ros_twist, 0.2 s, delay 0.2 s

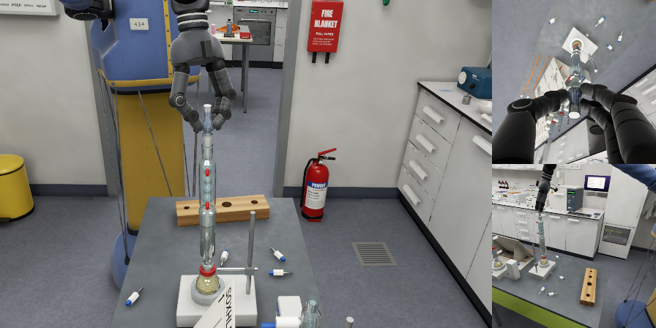R 1023 -40 526, 30 5 -95, -22 97 -2, 16, tips 0 -21 176, 15 20 178, -15 15 178. Camera 1770 -252 838, -82 33 -47, 36 93 4

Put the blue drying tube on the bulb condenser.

twist: {linear: {x: 0.000, y: 0.000, z: -0.024}, angular: {x: 0.00, y: 0.00, z: 0.00}}
gripper: {position: 0.002}
thumb: {thumb_x: 0.000, thumb_y: 0.000, thumb_z: 0.000}
index: {index_x: 0.000, index_y: 0.000, index_z: 0.000}
middle: {middle_x: 0.000, middle_y: 0.000, middle_z: 0.000}
